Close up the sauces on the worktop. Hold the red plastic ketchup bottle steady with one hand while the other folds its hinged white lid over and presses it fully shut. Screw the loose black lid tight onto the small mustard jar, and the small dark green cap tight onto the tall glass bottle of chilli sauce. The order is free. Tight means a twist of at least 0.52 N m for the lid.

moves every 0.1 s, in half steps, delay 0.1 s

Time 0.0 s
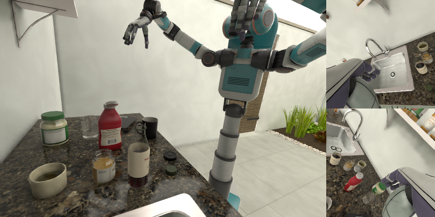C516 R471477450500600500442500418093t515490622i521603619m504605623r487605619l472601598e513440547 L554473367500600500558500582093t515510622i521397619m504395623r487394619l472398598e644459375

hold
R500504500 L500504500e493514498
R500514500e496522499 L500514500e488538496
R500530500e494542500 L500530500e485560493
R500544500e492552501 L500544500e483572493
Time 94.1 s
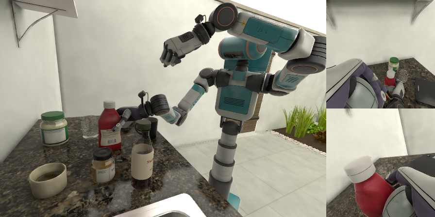C516 R453562397435553446437500577087t515496622i521599620m504599623r487599620l472597601e529572471 L506499392472580553588500548000t522455580i518450619m506463588r491469578l480468571e621483382

hold
R503500497
R503498497
hold
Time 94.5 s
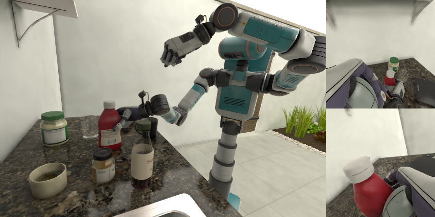C516 R453562397435553446436500577087t515496622i521598621m504599623r487599620l472598601e530572471 L507499392472580553588500548000t522455580i518450619m506463588r491469578l480468571e622483382

hold
hold
hold
R499500504
hold
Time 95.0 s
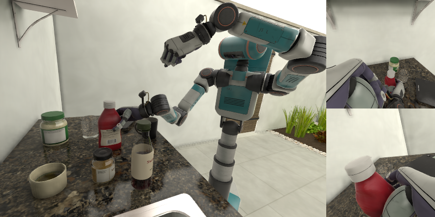C516 R453562396435553446436500577087t515496622i521598621m504599623r487599620l472598601e530572471 L507499392471580553588500548000t522455580i518450619m506463588r491469578l480468571e622484382

R499498503
hold
hold
hold
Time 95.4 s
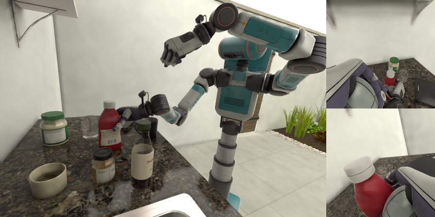C516 R453562397435553446436500577087t515496622i521598621m504599623r487599620l472598601e530572471 L507499392472580553588500548000t522455580i518450619m506463588r491469578l480468571e622483382

hold
L501498502
R500500500
R500500500
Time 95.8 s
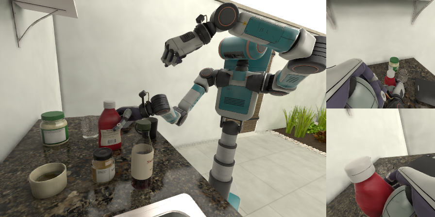C516 R453562396435553446436500577087t515496622i521598621m504599623r487599620l472598601e530572471 L507499392471580553588500548000t522455580i518450619m506463588r491469578l480468571e622483382

L501498502
R501498502
hold
hold
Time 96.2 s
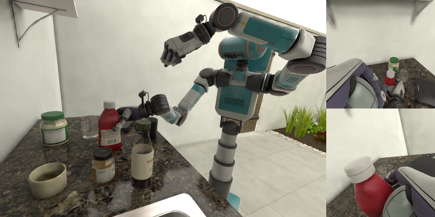C516 R453562397435553446436500577087t515496622i521598621m504599623r487599620l472598601e530572471 L507499392472580553588500548000t522455580i518450619m506463588r491469578l480468571e622484382

R502498499
hold
hold
hold
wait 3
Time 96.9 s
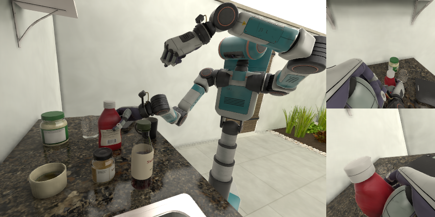C516 R453562396435553446436500577087t515496622i521598621m504599623r487599620l472598601e530572471 L507499392472580553588500548000t522455580i518450619m506463588r491469578l480468571e622483382

hold
hold
L501498502
R504500499 L501500497
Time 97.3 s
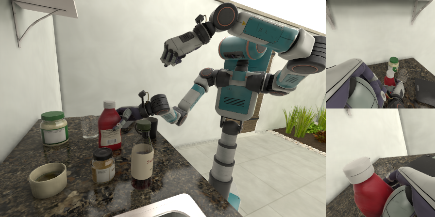C516 R453562397435553446437500577087t515496622i521598621m504599623r487599620l472598601e530572471 L507499393472580553588500548000t522455580i518450619m506463588r491469578l480468571e622483382

R510498505 L501500497
R519496517
R531494527
R541488536e506524530
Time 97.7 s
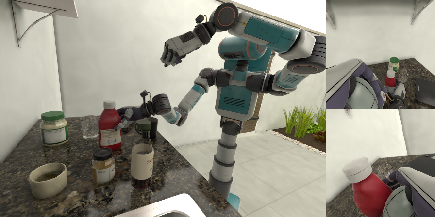C516 R455562398435553446436500577087t515496622i521598621m504599623r487599620l472598601e530573472 L507499392471580553588500548000t522455580i518450619m506463588r491469578l480468571e622484382

R550480544e505524532
R554470551e508522529
R557454552e507514521
R553444547e520512501
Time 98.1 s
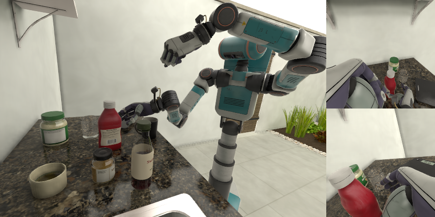C516 R464559405435553446436500577087t515496622i521598621m504599623r487599620l472598601e532579479 L507499392472580553588500548000t522455580i518450619m506463588r491469578l480468571e622484382

R543444538e523508487
R531454527
R519468517
R510480509
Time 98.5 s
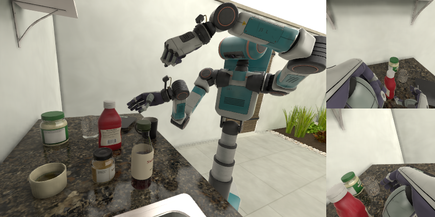C516 R475546415435553446436500577087t515496622i521598621m504599623r487599620l472598601e535580478 L507499392472580553588500548000t522455580i518450619m506463588r491469578l480468571e622483382

hold
L503496501
L500498500
L498500501
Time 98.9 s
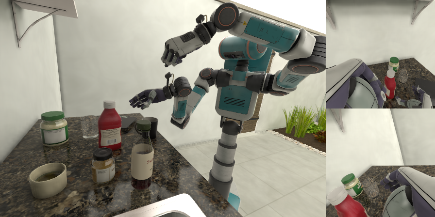C516 R477544416435553446436500577087t515496622i521598621m504599623r487599620l472598601e535580477 L507499392471580553588500548000t522455580i518450619m506463588r491469578l480468571e622484382

L499500503
hold
hold
R502498499
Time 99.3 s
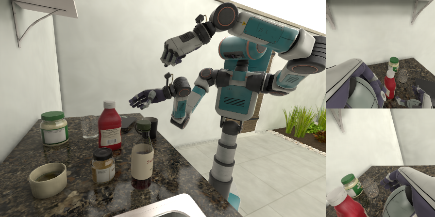C516 R476544416435553446436500577087t515496622i521598621m504599623r487599620l472598601e535580477 L507499392472580553588500548000t522455580i518450619m506463588r491469578l480468571e622484382

hold
R502498499
hold
hold
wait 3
